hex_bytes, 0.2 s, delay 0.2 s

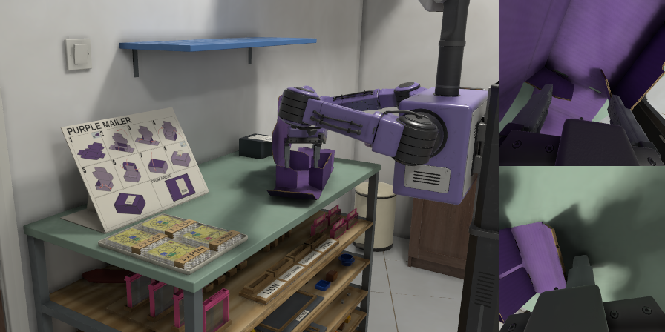R 257 519 2007, -22 90 -37, 25 42 87, 0. L 172 450 1666, -1 100 1, 100 1 3, 84. Base. Camera 536, 0 27 96, 100 0 0

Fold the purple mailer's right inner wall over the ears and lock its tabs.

80F7657E880784E809FFF80080080080080080018C800800800
